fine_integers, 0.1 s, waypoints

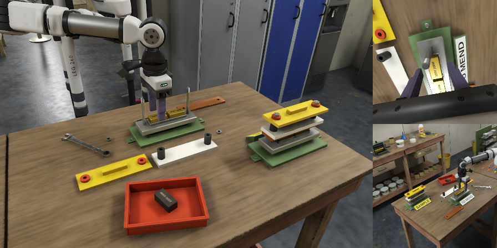R 619 1 936, 1 0 -100, -100 0 -1, 53. Base. Camera 1266 -254 1343, -74 40 -55, 47 88 1
61931,56,93613,-22245,22135,-117,5252,0,0,0

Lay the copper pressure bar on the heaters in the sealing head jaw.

60912,2437,100560,-27782,14726,-186,5253,65,1,-1
